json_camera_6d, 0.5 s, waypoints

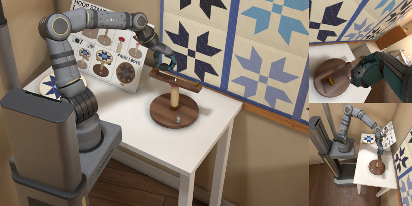R 37 -141 1956, -3 76 65, 98 14 -12, 30, tips 13 17 104, 20 59 105, 5 60 105. Base. Camera 1425, 1 -75 -66
{"arm": {"position": [0.037, -0.141, 1.956], "rotation": [0.184, -0.640, 0.746, 0.983, 0.141, -0.122], "gripper": 0.030, "thumb": [0.013, 0.017, 0.104], "index": [0.020, 0.059, 0.105], "middle": [0.005, 0.060, 0.105]}, "base": [0.000, 0.000, 0.000]}

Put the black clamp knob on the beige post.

{"arm": {"position": [0.082, -0.121, 1.965], "rotation": [-0.675, -0.495, 0.547, 0.738, -0.439, 0.513], "gripper": 0.015, "thumb": [0.014, 0.031, 0.102], "index": [0.019, 0.053, 0.104], "middle": [0.005, 0.054, 0.103]}, "base": [0.000, 0.000, 0.000]}
